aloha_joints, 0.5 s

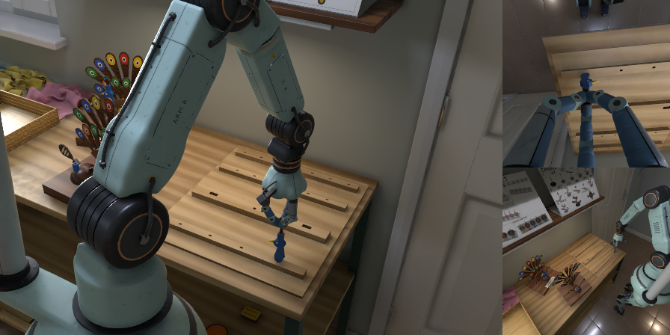R joints 16 24 124 4 27 -75, 378 -111 148, 0 1 -100, 57 82 1, 0, tips 0 -6 145, 5 2 146, -9 6 146. Torso joints 314. Base. Camera -489 -472 919, 74 38 -56, 47 -88 3
[0.286, 0.428, 2.171, 0.070, 0.463, -1.310, 0.00, 0.000, -0.006, 0.145, 0.005, 0.002, 0.146, -0.009, 0.006, 0.146, 0.314, 0.000, 0.000, 0.000]

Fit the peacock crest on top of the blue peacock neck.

[0.284, 0.452, 2.175, 0.074, 0.435, -1.313, 0.17, 0.000, 0.014, 0.131, -0.022, -0.013, 0.123, 0.018, -0.010, 0.124, 0.314, 0.000, 0.000, 0.000]
